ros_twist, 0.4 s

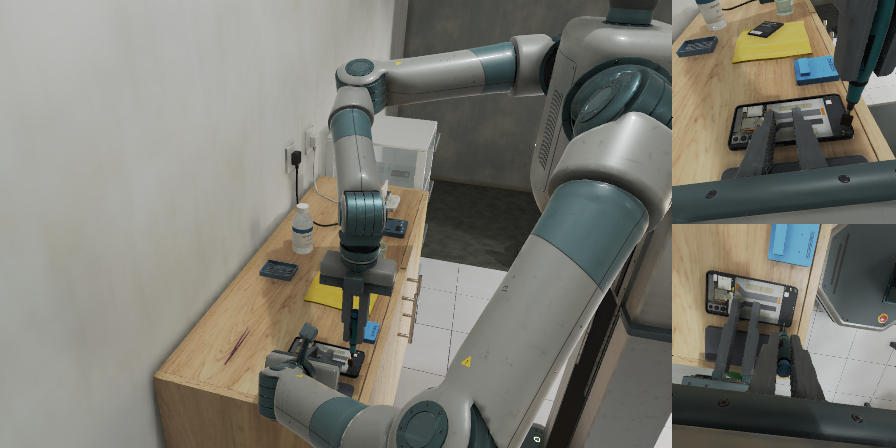R 411 174 107, 0 0 -100, -100 0 0, 14. L 480 154 19, 0 -87 -49, -100 0 0, 22. Base. Camera 283 878 726, 21 -86 -47, -97 -25 3

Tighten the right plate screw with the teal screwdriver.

right_twist: {linear: {x: 0.000, y: 0.000, z: -0.016}, angular: {x: 0.00, y: 0.00, z: 0.00}}
right_gripper: {position: 0.000}
left_twist: {linear: {x: 0.000, y: 0.000, z: 0.000}, angular: {x: 0.00, y: 0.00, z: 0.00}}
left_gripper: {position: 0.022}
cmd_vel: {linear: {x: 0.000, y: 0.000}, angular: {z: 0.000}}
